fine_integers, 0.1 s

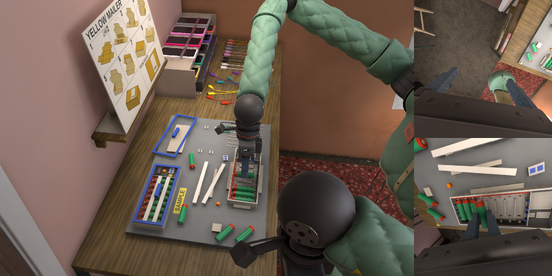R 666 60 73, 2 27 -96, -6 -96 -27, 17. L 630 537 325, 0 0 -100, 0 -100 0, 110. Camera 741 787 865, 4 -74 -67, -100 -4 -2
66574,5980,7298,-28633,925,-109,1699,62950,53710,32542,31398,6,-12,11000

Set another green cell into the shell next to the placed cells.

66313,6816,6742,-28376,1869,-309,1426,63026,53654,32493,31393,8,-27,11000
